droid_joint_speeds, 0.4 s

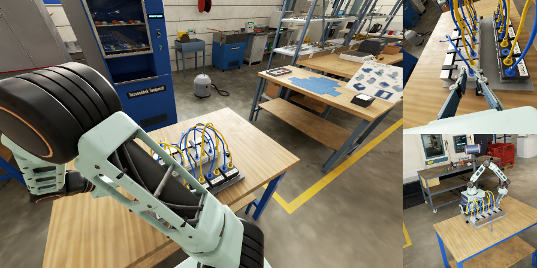R joints -41 35 3 108 -48 72 151, 443 127 122, 25 -71 -65, -96 -27 -8, 21. Torso joints 362. Base. Head -29 40. Camera -6 93 658, 67 -38 -64, -49 -87 0

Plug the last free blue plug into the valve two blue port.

[-0.03, -0.08, 0.10, -0.18, 0.03, 0.12, -0.42, 0.85, 0.000, 0.000, 0.000, 0.000, 0.00, 0.00]
